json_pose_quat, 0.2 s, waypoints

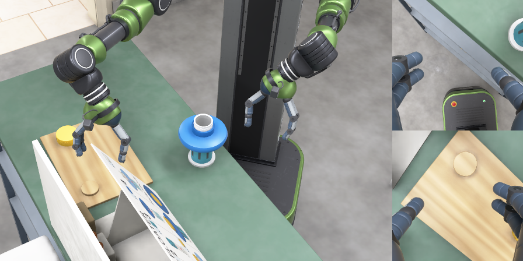R 671 -272 993, 29 0 -96, -1 -100 0, 87, tips 0 -52 146, 12 52 147, -12 51 147. L 477 108 992, 46 -8 -88, -16 -99 0, 86, tips 0 52 145, 12 -51 147, -12 -51 147. Base. Camera 1634 174 2145, -68 -15 -72, -24 97 3
{"right": {"position": [0.671, -0.272, 0.993], "rotation": [0.000, 0.989, -0.003, 0.146], "gripper": 0.087, "thumb": [0.000, -0.052, 0.146], "index": [0.012, 0.052, 0.147], "middle": [-0.012, 0.051, 0.147]}, "left": {"position": [0.477, 0.108, 0.992], "rotation": [0.020, 0.968, -0.079, 0.239], "gripper": 0.086, "thumb": [0.000, 0.052, 0.145], "index": [0.012, -0.051, 0.147], "middle": [-0.012, -0.051, 0.147]}, "base": [0.000, 0.000, 0.000]}

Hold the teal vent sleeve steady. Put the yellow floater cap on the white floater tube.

{"right": {"position": [0.670, -0.271, 0.993], "thumb": [0.000, -0.053, 0.146]}, "left": {"position": [0.476, 0.109, 0.992], "thumb": [0.000, 0.053, 0.145]}, "base": [-0.021, -0.022, -0.024]}
